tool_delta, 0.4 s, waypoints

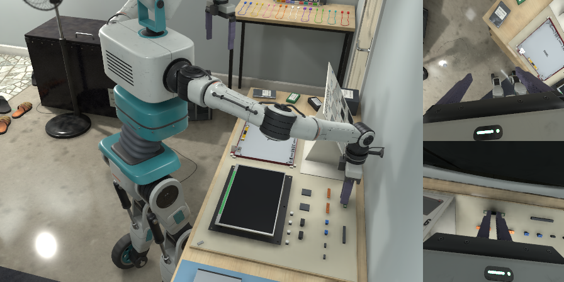R 461 970 1049, 0 100 0, -26 0 -97, 15. L 45 690 1710, 0 100 0, 64 0 -76, 128. Base. Camera 1003, 1 58 82, 100 -1 0

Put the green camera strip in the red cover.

R500500500500500500492 L500500500 B500500500
